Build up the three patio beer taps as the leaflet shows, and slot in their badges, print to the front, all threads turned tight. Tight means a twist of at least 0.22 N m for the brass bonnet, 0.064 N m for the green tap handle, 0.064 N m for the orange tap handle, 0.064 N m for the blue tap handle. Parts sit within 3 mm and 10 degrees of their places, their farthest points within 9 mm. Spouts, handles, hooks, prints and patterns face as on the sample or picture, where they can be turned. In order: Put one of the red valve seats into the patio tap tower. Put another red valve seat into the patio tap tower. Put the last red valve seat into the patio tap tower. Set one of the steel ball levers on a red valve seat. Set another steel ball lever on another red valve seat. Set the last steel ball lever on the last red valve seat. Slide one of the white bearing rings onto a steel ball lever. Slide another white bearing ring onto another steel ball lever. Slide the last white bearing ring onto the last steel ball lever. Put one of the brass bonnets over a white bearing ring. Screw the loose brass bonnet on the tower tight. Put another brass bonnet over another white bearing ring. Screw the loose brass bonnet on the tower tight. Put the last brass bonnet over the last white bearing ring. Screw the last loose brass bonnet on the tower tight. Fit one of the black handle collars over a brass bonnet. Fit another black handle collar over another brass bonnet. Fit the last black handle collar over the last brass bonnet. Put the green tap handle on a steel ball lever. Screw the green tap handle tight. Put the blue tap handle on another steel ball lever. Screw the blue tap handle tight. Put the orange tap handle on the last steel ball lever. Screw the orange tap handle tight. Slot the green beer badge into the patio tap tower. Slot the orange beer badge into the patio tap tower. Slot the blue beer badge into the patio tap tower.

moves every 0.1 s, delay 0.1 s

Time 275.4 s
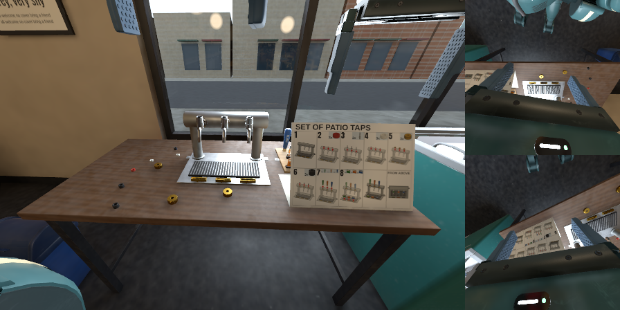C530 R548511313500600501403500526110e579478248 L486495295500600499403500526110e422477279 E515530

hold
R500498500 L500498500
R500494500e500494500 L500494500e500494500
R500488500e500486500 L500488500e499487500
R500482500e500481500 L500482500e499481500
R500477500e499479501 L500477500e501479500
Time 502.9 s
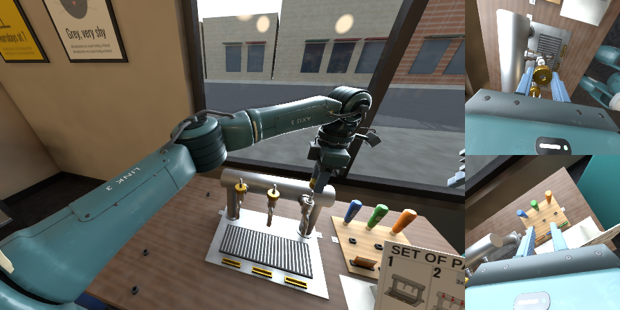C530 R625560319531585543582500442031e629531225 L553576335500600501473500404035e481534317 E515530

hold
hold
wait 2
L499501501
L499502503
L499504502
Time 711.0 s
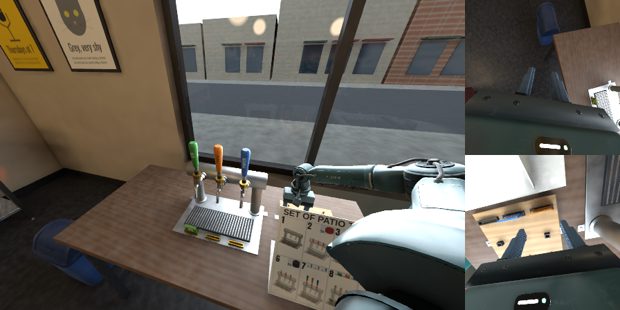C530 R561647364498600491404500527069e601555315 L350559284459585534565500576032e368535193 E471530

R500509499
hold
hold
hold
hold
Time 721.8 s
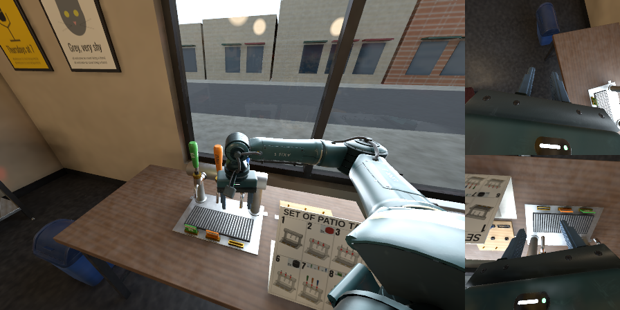C530 R502598340500600500400500501069e579550333 L350559284459585534565500576032e368535193 E471530

R512487494
R505494497
hold
hold
R500500500
hold
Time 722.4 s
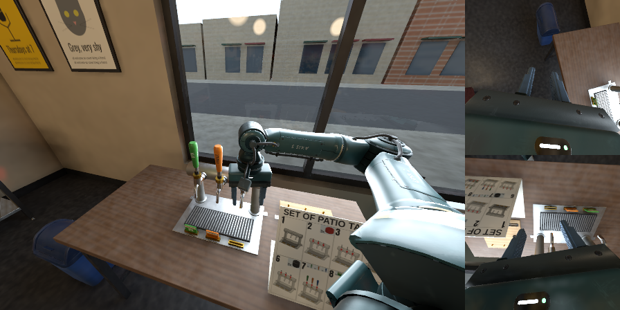C530 R507594338500600500400500501069e582549331 L350559284459585534565500576032e368535193 E471530

B498496494
B494489484
B489481473
B484475464
B482471458
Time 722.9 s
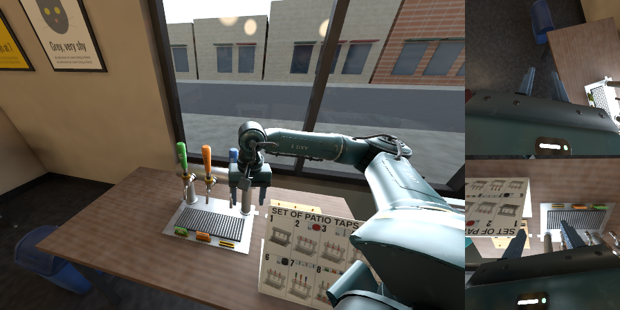C530 R507594338500600500400500501069e582549331 L350560284459585534565500576032e369535193 E471530

B481469455
B481469455
B482471458
B484475463
B488481472
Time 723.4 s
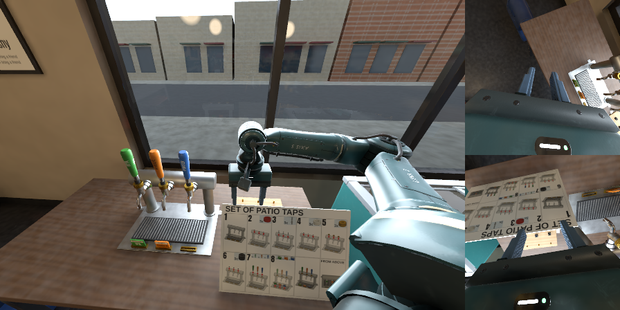C530 R507594338500600500400500501069e581549331 L350559284459584534565501576032e368535193 E470530

B493488482
hold
hold
hold
hold
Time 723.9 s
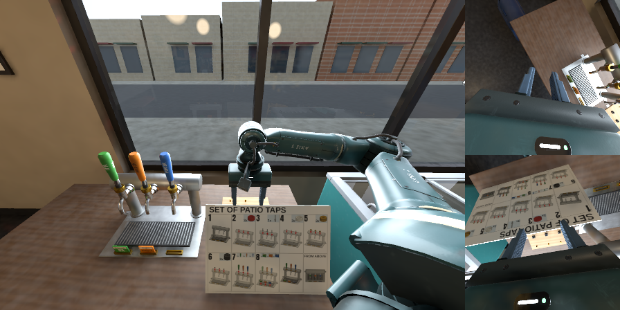C530 R507593338500600500400500501069e582549331 L350560284459585534565500576032e369535193 E471530

hold
hold
hold
R500500501
R501501506
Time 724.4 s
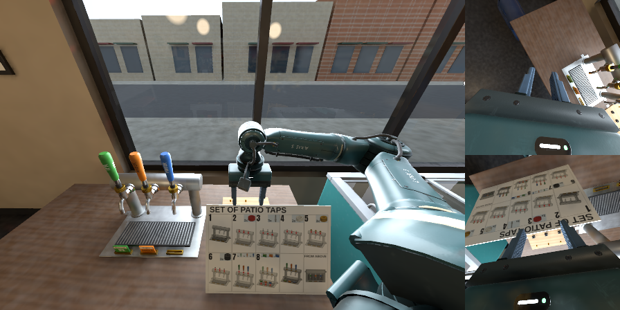C530 R507593338500600500400500501069e582549331 L350559284459585534565500576032e368535193 E471530

R502503514
R504510525498501500500
R506518534497502500500
R508526539496503500500
R508532539496503500500
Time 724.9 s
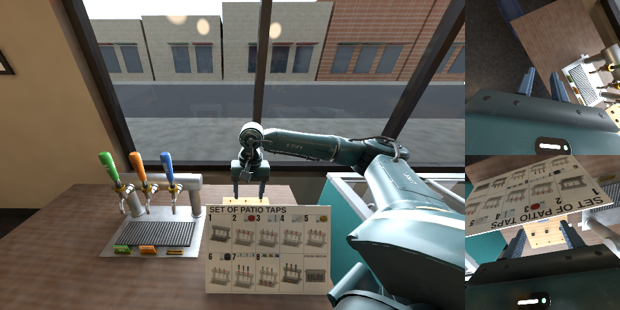C530 R510601352500600495400500504069e581551331 L350559284459585534565500576032e368535193 E471530

R507536538496503500500
R505539537497502500500
R505542534500501500500
R504544531502499500500
R504547527504498500500
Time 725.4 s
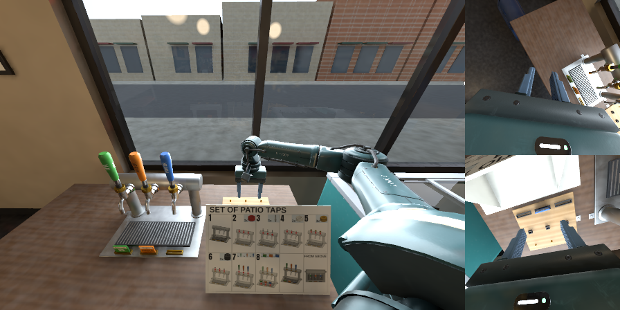C530 R513622371500600491400501506069e574559334 L350559284459585534565500576032e368535193 E471530

R503549521506497500500
R502546510506496500500
R500540498504497501500
R499530487503498501500
R499522481502499500500
